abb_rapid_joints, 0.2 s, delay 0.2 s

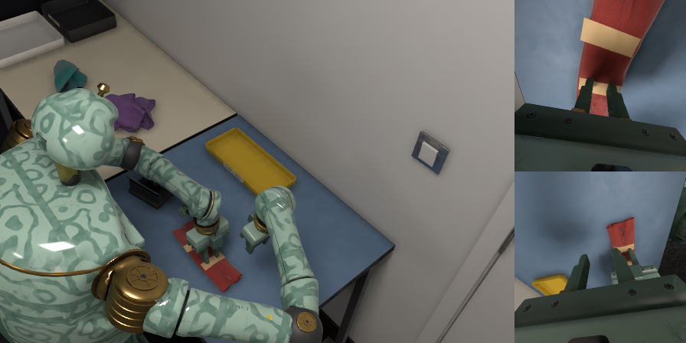R joints 79 47 -72 115 117 -105 7, 446 -157 162, -1 22 -98, -100 -3 0, 38. L joints 62 9 -80 99 91 -112 33, 380 -44 34, 0 -11 -99, 100 3 -1, 23. Torso joints 288. Base. Camera -96 -734 1282, 46 51 -73, 78 -63 5
T_ROB_R: MoveAbsJ [78.8,46.7,-72.4,114.8,116.8,-104.7,6.6], vmax, fine, tool0;
T_ROB_R: g_MoveTo 37.7;
T_ROB_L: MoveAbsJ [61.6,9.2,-80.2,99.5,90.6,-111.7,32.7], vmax, fine, tool0;
T_ROB_L: g_MoveTo 23.3;
Set_torso [287.6];
Set_base [0.0,0.0,0.0];

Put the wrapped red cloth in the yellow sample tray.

T_ROB_R: MoveAbsJ [74.2,43.1,-78.6,120.2,106.2,-104.3,14.9], vmax, fine, tool0;
T_ROB_R: g_MoveTo 82.0;
T_ROB_L: MoveAbsJ [64.8,18.5,-78.2,110.9,98.2,-115.7,36.4], vmax, fine, tool0;
T_ROB_L: g_MoveTo 60.5;
Set_base [0.0,-0.2,0.0];
